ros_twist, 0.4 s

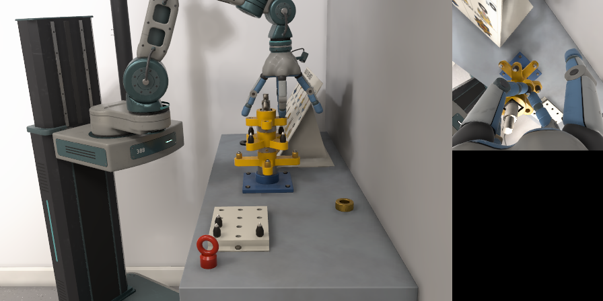R 474 238 216, 1 1 -100, 55 -83 0, 7, tips 0 -12 156, 100 0 155, 0 14 156, -100 0 155. Base. Camera 1111 -841 482, -59 76 -29, 80 60 -4

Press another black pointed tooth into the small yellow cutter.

twist: {linear: {x: 0.000, y: 0.000, z: 0.031}, angular: {x: 0.00, y: 0.00, z: 0.00}}
gripper: {position: 0.009}
thumb: {thumb_x: 0.000, thumb_y: -0.049, thumb_z: 0.026}
index: {index_x: 0.000, index_y: 0.000, index_z: 0.000}
middle: {middle_x: 0.000, middle_y: 0.075, middle_z: 0.044}
ring: {ring_x: 0.000, ring_y: 0.000, ring_z: 0.000}
cmd_vel: {linear: {x: 0.000, y: 0.000}, angular: {z: 0.000}}
